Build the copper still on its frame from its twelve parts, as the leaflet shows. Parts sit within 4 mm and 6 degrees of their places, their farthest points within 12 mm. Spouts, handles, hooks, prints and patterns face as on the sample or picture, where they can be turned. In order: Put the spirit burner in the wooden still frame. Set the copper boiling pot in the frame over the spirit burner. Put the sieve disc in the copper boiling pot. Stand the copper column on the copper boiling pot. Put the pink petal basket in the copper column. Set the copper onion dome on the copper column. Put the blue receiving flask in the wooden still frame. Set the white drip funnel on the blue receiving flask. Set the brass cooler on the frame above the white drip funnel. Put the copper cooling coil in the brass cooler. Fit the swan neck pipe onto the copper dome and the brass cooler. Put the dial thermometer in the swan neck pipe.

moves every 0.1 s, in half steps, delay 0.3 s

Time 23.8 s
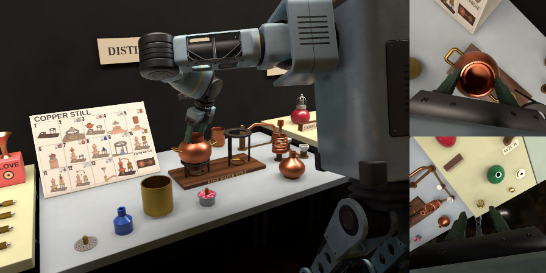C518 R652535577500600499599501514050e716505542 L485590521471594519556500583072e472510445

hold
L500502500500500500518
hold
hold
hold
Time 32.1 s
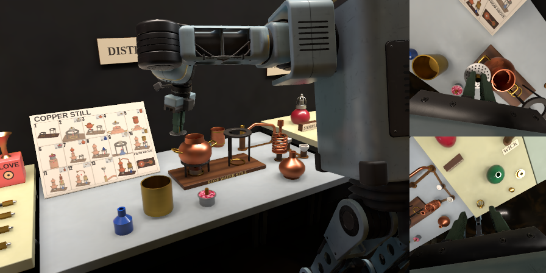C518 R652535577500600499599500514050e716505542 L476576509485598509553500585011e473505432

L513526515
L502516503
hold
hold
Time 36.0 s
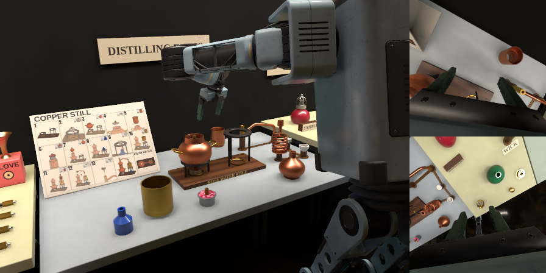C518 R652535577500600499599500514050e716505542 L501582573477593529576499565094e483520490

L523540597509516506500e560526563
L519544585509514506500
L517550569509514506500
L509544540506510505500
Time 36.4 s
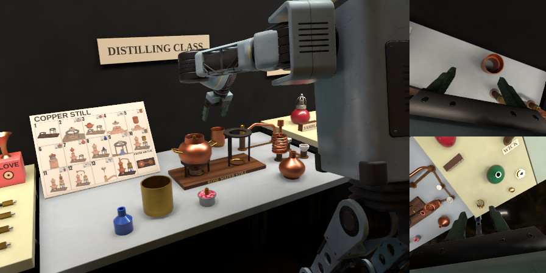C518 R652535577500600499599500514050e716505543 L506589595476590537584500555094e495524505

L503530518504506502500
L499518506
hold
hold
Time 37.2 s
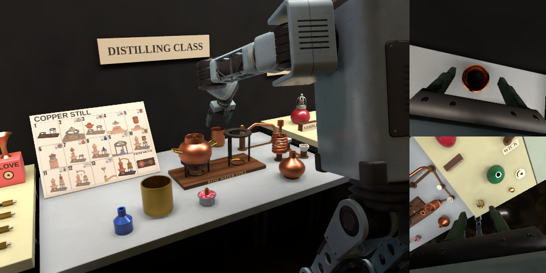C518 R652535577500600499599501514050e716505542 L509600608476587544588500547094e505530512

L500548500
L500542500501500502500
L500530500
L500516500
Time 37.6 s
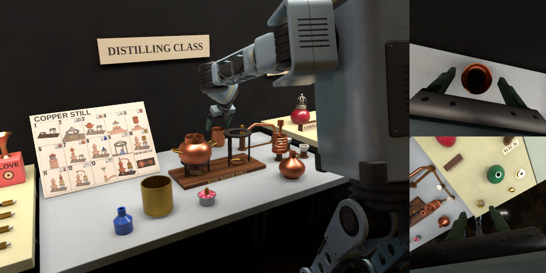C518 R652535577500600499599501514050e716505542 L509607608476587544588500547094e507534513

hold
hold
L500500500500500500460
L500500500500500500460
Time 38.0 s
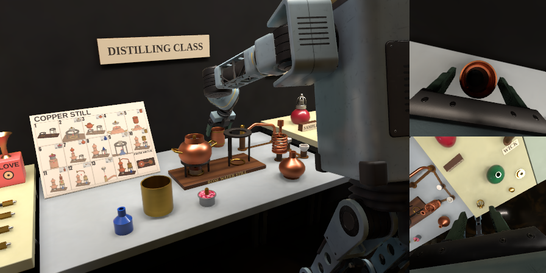C518 R652535577500600499599501514050e716505542 L509612608476586544588501547094e509537513

L500500500500500500460
L500500500500500500460
L500500500500500500490
L500500500500500500490
L500500500500500500490
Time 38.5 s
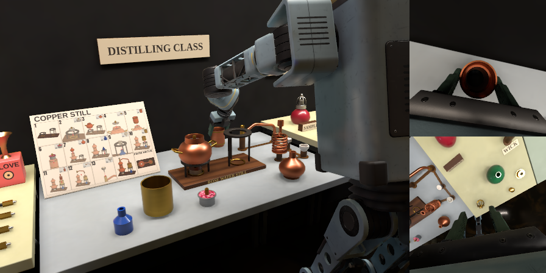C518 R652535577500600499599501514050e716505542 L509612608476586544588501547069e509537513

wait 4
L499486498
L497472492e481478494
L491450474
L487436450
L482434430
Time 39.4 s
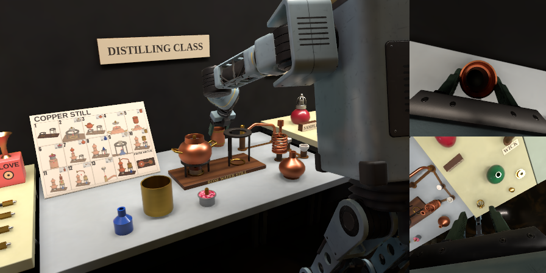C518 R652535577500600499599501514050e716505542 L509609607476586544588501547069e507535512

L477434420
L474440413
L475444410e438462424
L475444410e444460422
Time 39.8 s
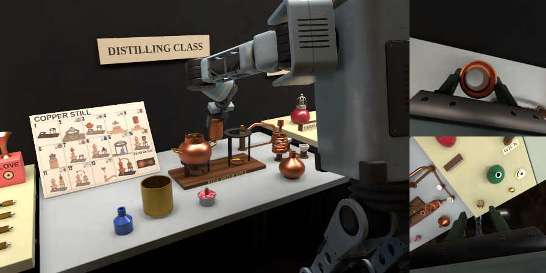C518 R652535577499600499599501514050e716505542 L505595593476586545588501547069e492527500

L475444410
L474446408
L475442410
L475442410
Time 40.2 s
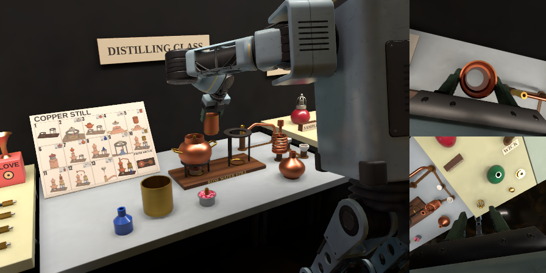C518 R652535577500600499599501514050e716505542 L500584574476586545588501547069e479519482

L473442411
L473442411
L473444411
L471456408
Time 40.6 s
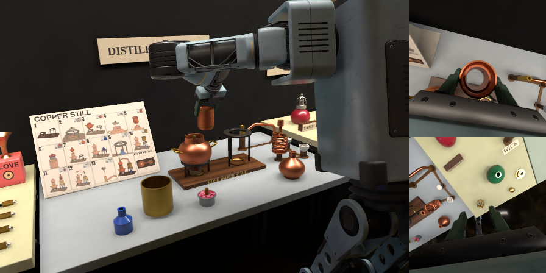C518 R652535577499600499599501514050e716505542 L494571554476586545588501547069e473513462

L470472403
L474498405
L480520421499500498500e518486411
L487528450
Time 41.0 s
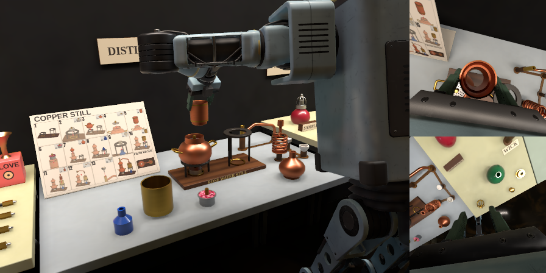C518 R652535577499600499599501514050e716505542 L488562533476586545588501547069e472507438

L494524477
L499514491
hold
hold
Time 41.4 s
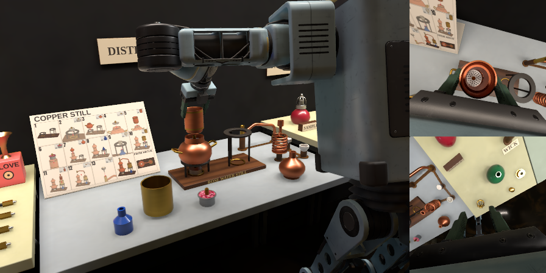C518 R652535577500600499599501514050e716505543 L486567522476587544588500547069e475504426

hold
L501506502501500502500
L500512503
L500516500
L499516498
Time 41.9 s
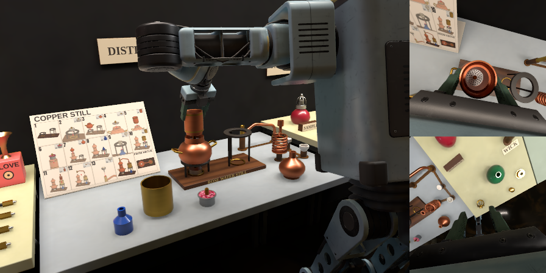C518 R652535577500600499599501514050e716505543 L485568521476587544588501547069e475504426

L502518499
L500518500
L500518500
L500516500
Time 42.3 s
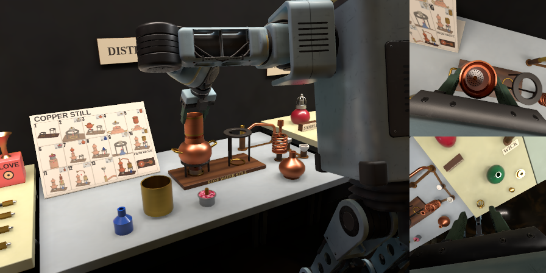C518 R652535577500600499599501514050e716505543 L485572521476586544588501547069e475505427

L500516500
hold
hold
hold
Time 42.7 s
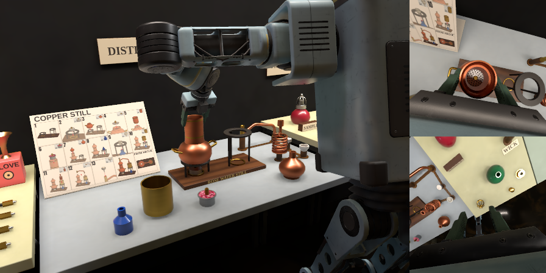C518 R652535577499600499599501514050e716505543 L485574521476586545588501547069e475505427

L500510500
L500504500
hold
L500504500500500500519
hold
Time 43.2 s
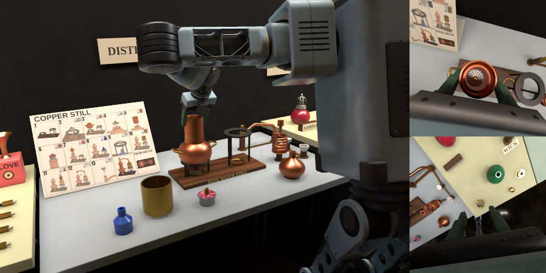C518 R652535577500600499599501514050e716505543 L485574521476586545588501547069e475505427

hold
hold
hold
L500500500
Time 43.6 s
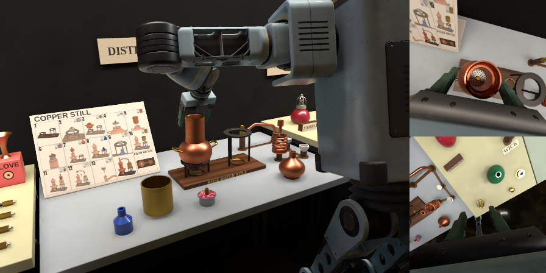C518 R652535577500600499599501514050e716505543 L485574521476586544588501547088e475505427

hold
hold
hold
L500488500
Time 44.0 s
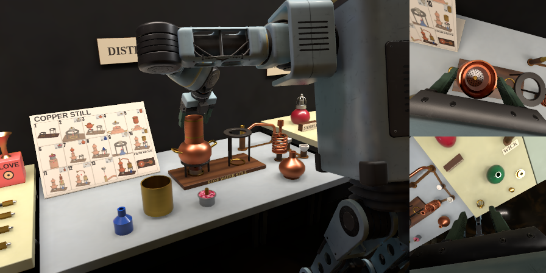C518 R652535577500600500599501514050e716505543 L485574521476586545588501547088e475505427

L500472500
L499454498499500498500
L497444490496500498500
L492452464492500496500e514496461
L485468437488500494460e523494439
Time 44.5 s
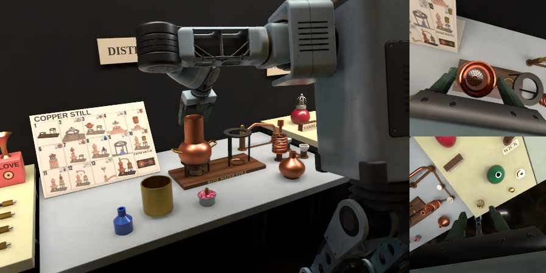C518 R652535577500600499599501514050e716505543 L485570521476586544588501547088e475504426

L480488414485500493460e533486422
L479508399483500493460e542480418
L483526397483500490464e546478423
L489544402483500490500e542480438
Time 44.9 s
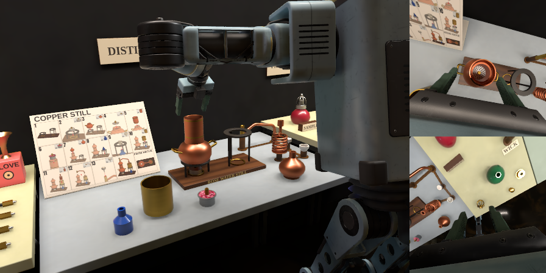C518 R652535577499600499599501514050e716505542 L483561511479590538588501547081e480502413

L502564417481500491500e526484464
L515584432481500491500e509492489
L526590444481500491500e496498505
L537588449481500491500e487502517
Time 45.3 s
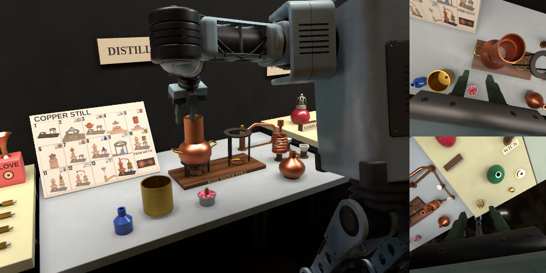C518 R652534577499600500599501514050e716505542 L480568489485595527588501547038e489498400

L548586453483500490500e481506528
L553584457483498490500e476512535
L549582465484498492500e471522545
L536576474485500493500
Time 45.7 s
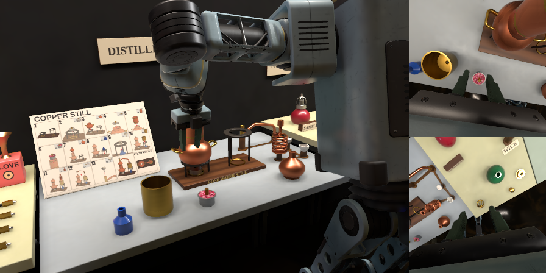C518 R652535577500600499599501514050e716505542 L487588477492599513589501546038e486498403

L520558486489500495500
L508538494492500496500
L503516498
hold
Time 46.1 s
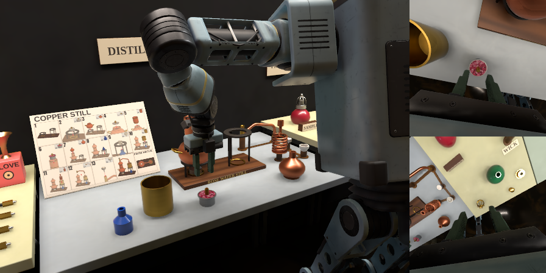C518 R652535577499600500599501514050e716505542 L496605471498600502588501547038e480502413

hold
L500500500
L500502500
L498510501
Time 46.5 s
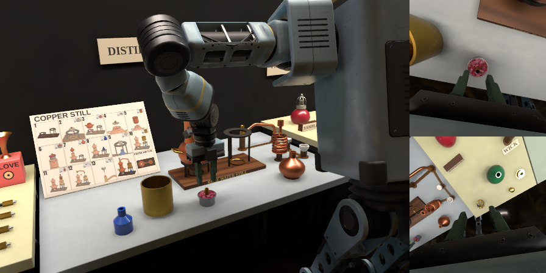C518 R652535577500600499599501514050e716505542 L497608470499600500588501547038e479503415

L498520501
L498534501
L498540501
L500536500
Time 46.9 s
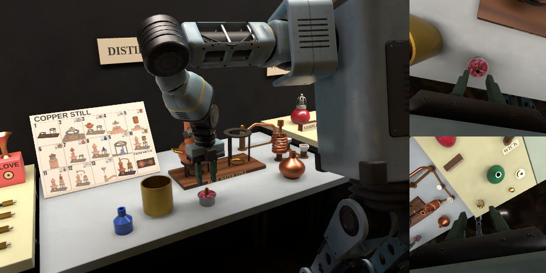C518 R652535577500600499599501514050e716505542 L497610470499600500588501547038e478504417

L500526500
L500512500
hold
hold
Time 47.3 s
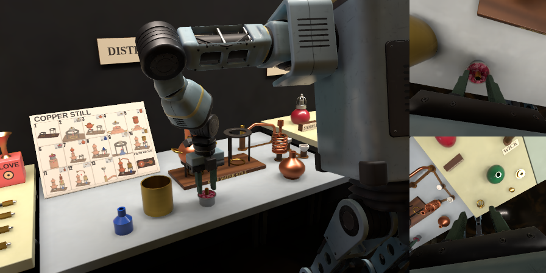C518 R652535577500600499599501514050e716505542 L496618471499600500588501547038e476506423

L500500500500500500462
hold
hold
hold
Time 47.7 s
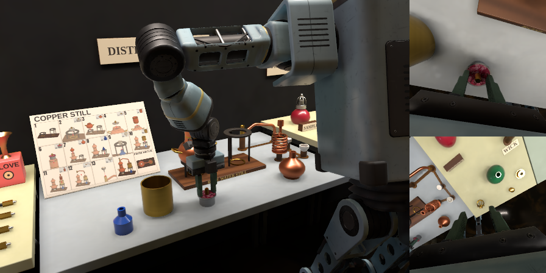C518 R652535577500600499599501514050e716505542 L497619470499600500588501547035e476506424

hold
hold
L500488500
L500470503
L495444511
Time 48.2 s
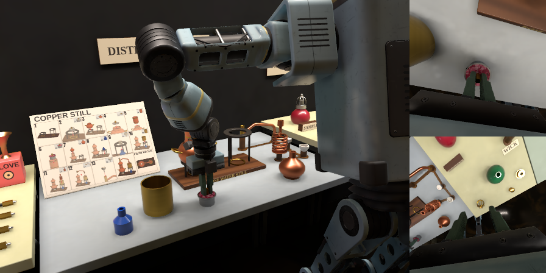C518 R652535577500600499599501514050e716505542 L497619470499600500588501547011e476506424

L492420520
L491406531
L486402539
L484402543
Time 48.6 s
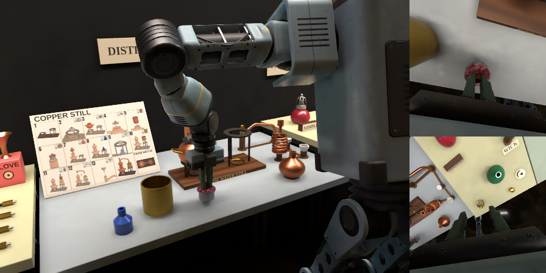C518 R652535577500600499599501514050e716505542 L496610472499600500588501547011e478502417

L484402546
L484402550e498506501
L484404550e493512515
L487404554e486512522
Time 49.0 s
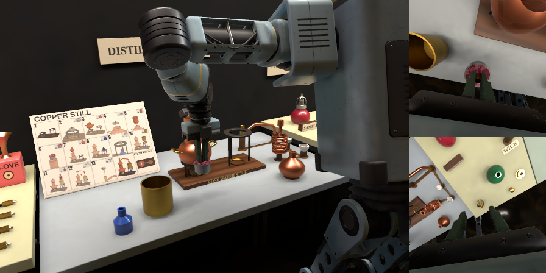C518 R652535577500600499599501514050e716505542 L493588480499600500588501547011e481499413

L491406556
L495410562
L500418572
L496436584
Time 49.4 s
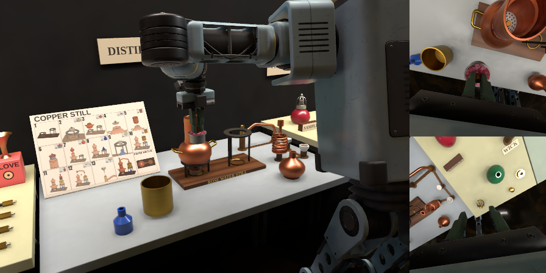C518 R652534577500600500599501514050e716505542 L490567491500600500588500547011e478502417

L489460591
L485496585
L483524569501502502500
L488534541
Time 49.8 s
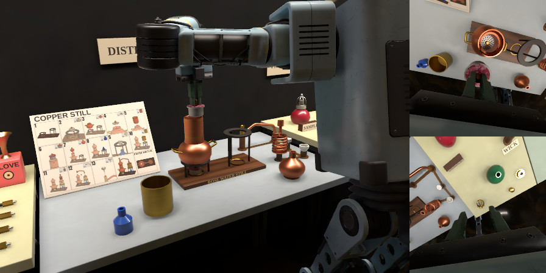C518 R652535577500600499599501514050e716505542 L489551508500600500588500547011e473504436

L494532516
L498520504
hold
hold
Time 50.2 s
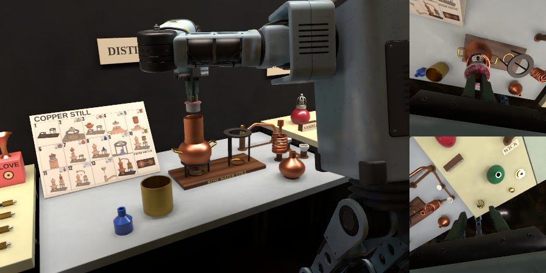C518 R652535577500600499599501514050e716505542 L486555520499600500589501546011e472506445

L502506499
L502514499
L502528499
L500538500
